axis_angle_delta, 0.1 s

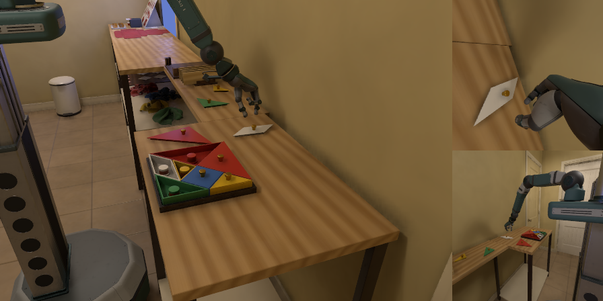R 698 -221 91, 5 -42 -91, 98 21 -5, 16, tips 15 25 124, 15 69 125, 6 44 74. Base. Camera 254 -1203 532, 30 82 -48, 94 -34 -1

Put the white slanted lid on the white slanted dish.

position: 2.4 2.6 -1.1; rotation: -0.32 0.02 0.95 4.9; gripper: 1.6; thumb: 0.0 0.0 0.0; index: 0.0 0.0 0.0; middle: 0.0 0.0 0.0
base: 0.0 0.0 0.0
